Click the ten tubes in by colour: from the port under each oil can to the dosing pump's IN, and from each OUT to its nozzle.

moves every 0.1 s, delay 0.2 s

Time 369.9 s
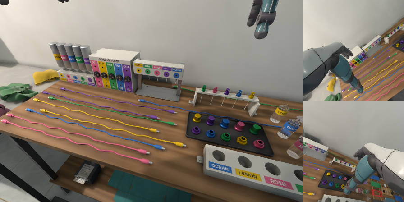C538 R562512341500600500544500590119t521486652i530630654m506630655e635494246 L432500356500600499455499411119t521514652i530370654m506370654e340515291 E526538

hold
B500501500
B498503501
B497507502
B495511503
B494515503
B492518504
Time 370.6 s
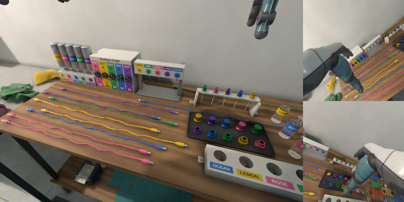C538 R562512341499600500544500590119t521486652i530630654m506630655e633494246 L432500356500600499455499411119t521514652i530370654m506370654e339515290 E526538

B491520505
B489523506
B488526507
B487529507
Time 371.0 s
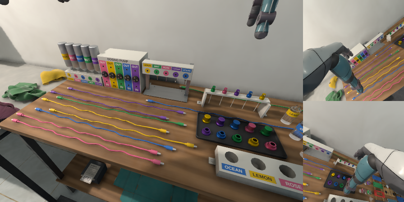C538 R562512341500600500544500590119t521486652i530630654m506630655e633493246 L432500356500600499455499411119t521514652i530370654m506370654e338515290 E526538

B486532508
B485534508
B484535509
B483536509
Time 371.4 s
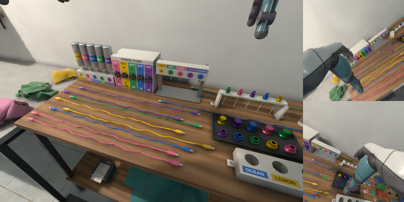C538 R562512341500600500544500590119t521486652i530630654m506630655e632494246 L432500356500600499455499411119t521514652i530370654m506370654e337515290 E526538

B483538509
B483539509
B482540510
B482540510
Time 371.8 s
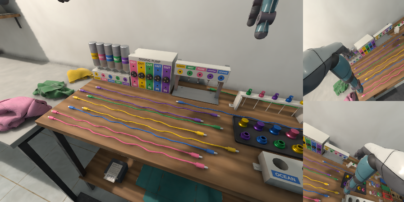C538 R562512341500600500544500590119t521486652i530630654m506630655e635494246 L432500356500600499455499411119t521514652i530370654m506370654e340515291 E526538

B482540510
B482539510
B482538510
B483537509
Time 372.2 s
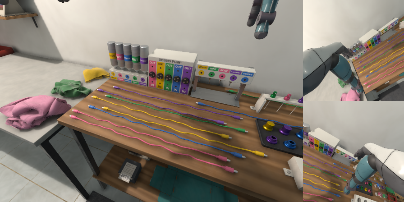C538 R562512341500600500544500590119t521486652i530630654m506630655e632494246 L432500356500600499455499411119t521514652i530370654m506370654e337515290 E526538

B484537509
B485535508
B485533508
B486531508
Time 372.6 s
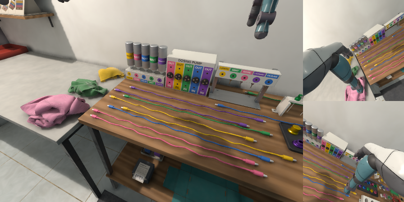C538 R562512341500600500544500590119t521486652i530630654m506630655e633494246 L432500356500600499455499411119t521514652i530370654m506370654e338515290 E526538

B487528507
B488525506
B490523505
B491520505
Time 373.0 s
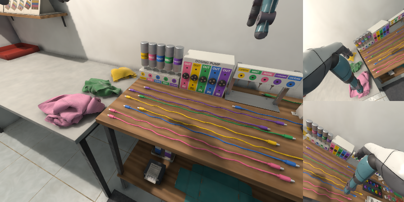C538 R562512341500600500544500590119t521486652i530630654m506630655e635494246 L432500356500600499455499411119t521514652i530370654m506370654e340515291 E526538

B493517504
B494513504
B496509503
B497506501
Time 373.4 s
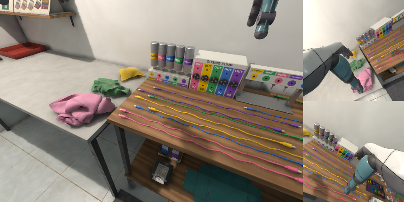C538 R562512341500600500544500590119t521486652i530630654m506630655e634494246 L432500356500600499455499411119t521514652i530370654m506370654e340515290 E526538

hold
hold
hold
E493500
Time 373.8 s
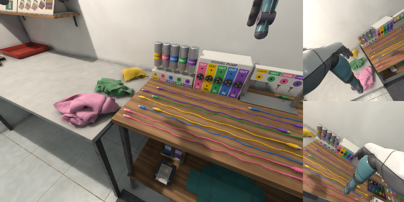C538 R562512341500600500544500590119t521486652i530630654m506630655e635493246 L432500356500600499455499411119t521514652i530370654m506370654e340515291 E526538

E471500
E439500
E410500
E397500
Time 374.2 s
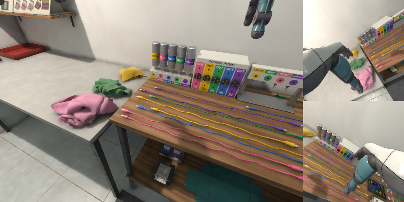C538 R555512345500600500539500592119t521486652i530630654m506630655e634494254 L424500352500600499460499408119t521514652i530370654m506370654e337515281 E523538

E407500
E436500
hold
hold
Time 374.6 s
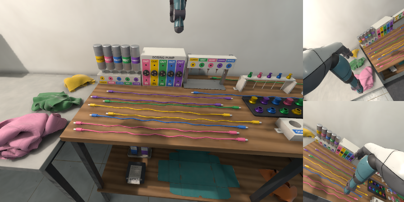C538 R506512357500600500500500600119t521486652i530630654m506630655e613494304 L382500313500600499499499400119t521514652i530370654m506370654e329515213 E500538

hold
hold
hold
hold
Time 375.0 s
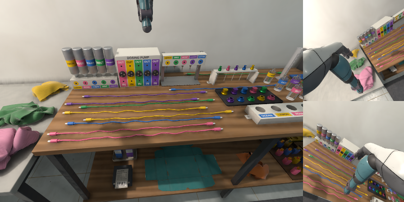C538 R496512357500600500492500600119t521486652i530630654m506630655e607494312 L376500303500600499507499400119t521514652i530370654m506370654e331515200 E495538

hold
Li499500500m500504500
Li497500500m500529496
Li494500499m501562475
Li493500499m502564452
Lm502542448
Lm502517467
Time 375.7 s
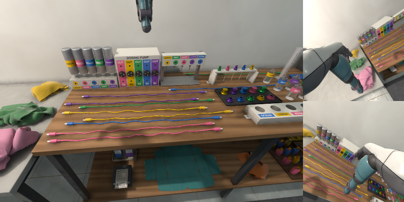C538 R496512357500600500492500600119t521486652i530630654m506630655e607494312 L376500303500600499507499400093t521514652i524371653m507429631e331515200 E495538

Lm501505488
Lm501502493
hold
Ri499500500m500498500 Lm500500496
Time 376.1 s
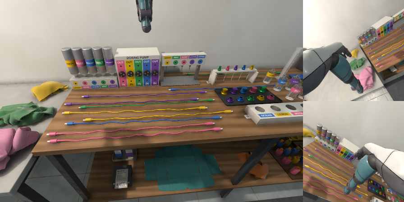C538 R496512357500600500492500600119t521486652i530630654m506630655e607494312 L376500303500600499507499400085t521514652i522371653m508445598e331515200 E495538

Ri497500500m500476498
Ri494500500m501446482
Ri493500499m502433454
Rm502451448
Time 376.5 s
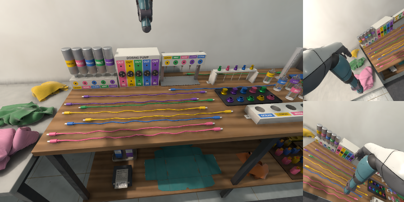C538 R496512357500600500492500600110t521486652i527630653m506604651e607494312 L376500303500600499507499400085t521514652i522371653m509445593e331515200 E495538

Rm502478462
hold
Rm501498492
Rm500500494
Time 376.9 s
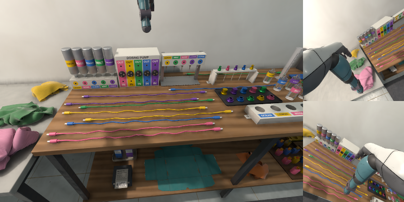C538 R496512357500600500492500600084t521486652i522625654m508555599e607494312 L376500303500600499507499400085t521514652i522371653m509445593e331515200 E495538

hold
Rm500500498
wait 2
L499502501
L497504502500499499500
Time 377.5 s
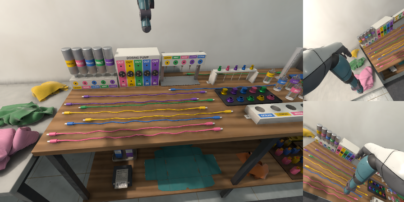C538 R496512357500600500492500600083t521486652i522625654m509554593e607494312 L376500303500600499507499400085t521514652i522371653m509445593e331515200 E495538

L495506504
L494507505500498498500
L493509506500498498500e499506498
L492511507501498498500e499508498
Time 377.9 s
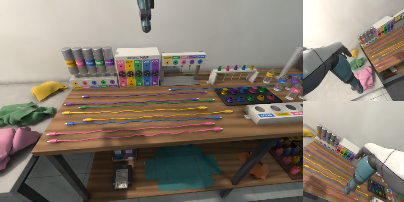C538 R496512357500600500492500600083t521486652i522625654m509554593e607494312 L375502304502600499508499400085t521514652i522371653m509445593e331517200 E495538

L491513509501498498500e498512500
L490516511500497497500e498513503
L490519512500497497500e498515503
L491520513500497497500e498517505
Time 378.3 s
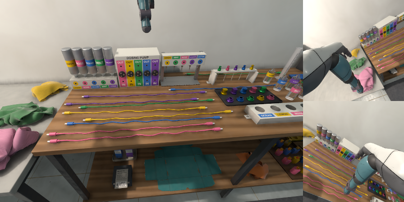C538 R496512357500600500492500600083t521486652i522625654m509554593e607494312 L372507308505600500512499401085t521514652i522371653m509445593e330522201 E495538

L491521515501498497500e498518506
L492524517500498496500
L494525518500497496500
Re499500500 L495527520500497497500e499519510
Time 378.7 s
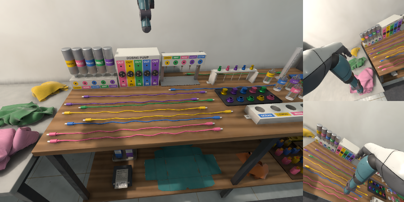C538 R496512357500600500492500600083t521486652i522625654m509554593e607494312 L368516314510599500515499401085t521514652i522371653m509445593e329529202 E495538

L498528522500498497500e498522513
L500529525501499497500e499522515
L503531526500499497500e500520517
L506530526e501517519
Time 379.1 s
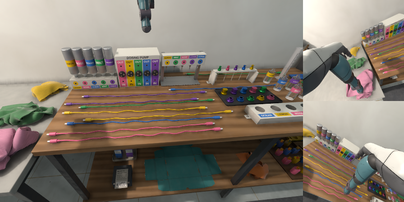C538 R496513357500600500492500600083t521486652i522625654m509554593e607494312 L367528323516599500519497402085t521514652i522371653m509445593e329537208 E495538

L509529528500500499500e501516519
L511530528500500499500e502513520
L514529528500501499500e502513519
L517527528e503510521
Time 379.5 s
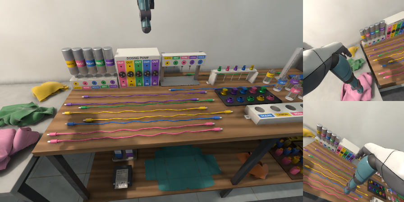C538 R496512357500600500492500600083t521486652i522625654m509554593e607494312 L370540334519598499519496402085t521514652i522371653m509445593e330544216 E495538

L519527528500502500500e503509521
L521525528e504506523
L523524528501502501500e504505522
L524523527501503502500e505502524
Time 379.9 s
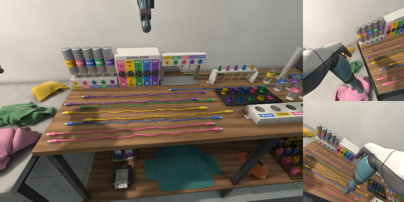C538 R496512357500600500492500600083t521486652i522625654m509554593e607493312 L377552346519598498516495401085t521514652i522371653m509445593e331548226 E495538

L524521525501503502500e506502525
L524519523501503502500e506500523
L524518522501503503500e506499522
L524516520501503504500e506496522
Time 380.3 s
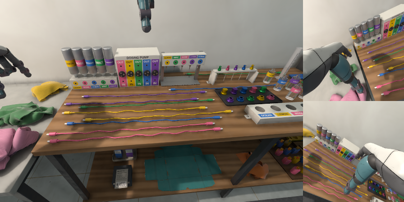C538 R496512357500600500492500600083t521486652i522625654m509554593e607493312 L387561357517599498513496401085t521514652i522371653m509445593e334549237 E495538

L524515519501503504500e506495521
L521514517501502504500e506495519
L520512515501502503500e506493518
L518511514501503503500e506492517
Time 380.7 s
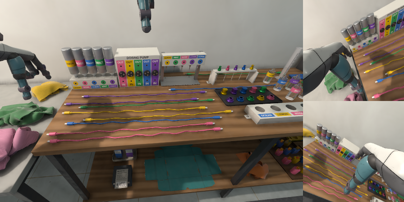C538 R496512357500600500492500600083t521486652i522625654m509554593e607493312 L397569365511599498508497400085t521514652i522371653m509445593e337548246 E495538

L516509512501503504500e506493516
L514508511501502504500e504493512
L513507509501502503500e504493511
L510506508501502503500e504494510
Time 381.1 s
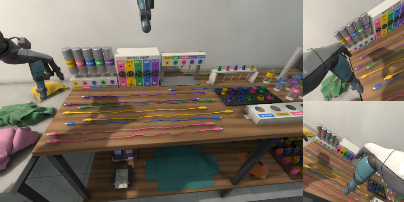C538 R496512357500600500492500600083t521486652i522625654m509554593e607494312 L404573371505600498505498400085t521514652i522371653m509445593e339545253 E495538

L508504506e503495507
L507504505501501502500e502496505
L505503504e503496506
L504502502500501501500e501498503
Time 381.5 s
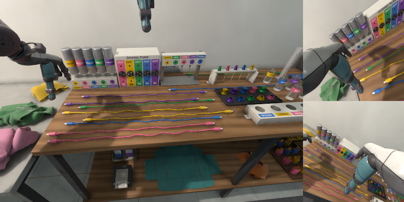C538 R496512357500600500492500600083t521486652i522625654m509554593e607494312 L408575374502600499503499400085t521514652i522371653m509445593e341542257 E495538

hold
L500500500
hold
hold
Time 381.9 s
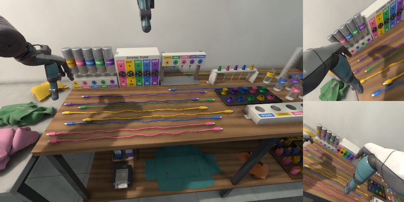C538 R496512357500600500492500600083t521486652i522625654m509554593e607493312 L410576375500600499502499400085t521514652i522371653m509445593e341541258 E495538

hold
R505506503t500501500i499498500 L500501502t500498500i499509502
R511512507t500505501i499494500 L500502504t500495501i499512502
R520521514t500508501i500492500 L500504506t500492501i500514501
R527528519t500510501i500493499 L500505508t500491501i500512500
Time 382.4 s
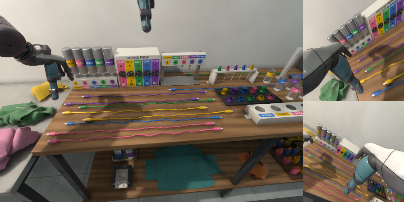C538 R497514358500600500492500600081t522487652i522622655m509554593e609496312 L410576375500600500502500400081t522512652i521375654m509445593e341542258 E495538

R531534521t500511500e527523492 L500505510t500490500i500511500
R532536521t500511500i500495499e528523490 L500505511t500489500i500510499
R533536522t500511500i500493500e528525489 L499505510t500489500i501511493
R533536522t500510500i500490496e526526489 L499505510t500489500i502510487
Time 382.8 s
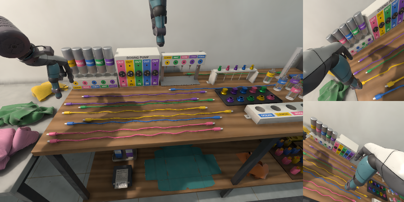C538 R507524365500600500492500600065t522498653i522613655m509554593e617503310 L409578378500600499502499400064t522503653i521390654m509445593e342542260 E495538

R533536522t500510497i501489491e524523488 L499506510t500490497i503510484
R533536522t501511490i502490485 L500505510t501489490i502509488
R533536522t502511483i503491484 L500506510t502489483i502509493
R533535522t502509483i502491489 L499506511t502491483i501509498
